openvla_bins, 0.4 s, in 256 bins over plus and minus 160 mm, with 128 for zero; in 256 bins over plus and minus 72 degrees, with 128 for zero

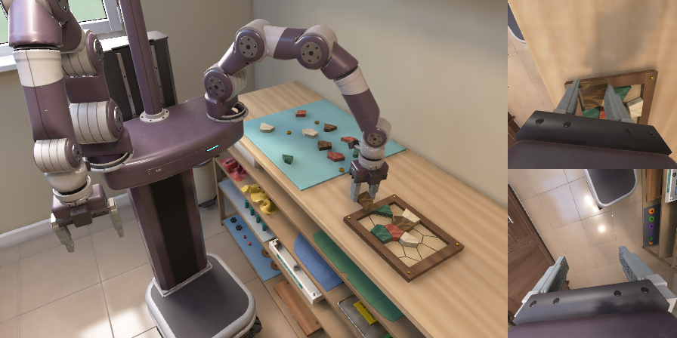R -352 150 772, 3 80 61, 92 -25 29, 94. L 330 80 1055, 2 79 61, 99 -12 12, 45. Base. Camera 1645, -2 -80 -60

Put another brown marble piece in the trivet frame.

128 128 128 128 128 128 255 130 157 114 128 129 128 113 128 128 128
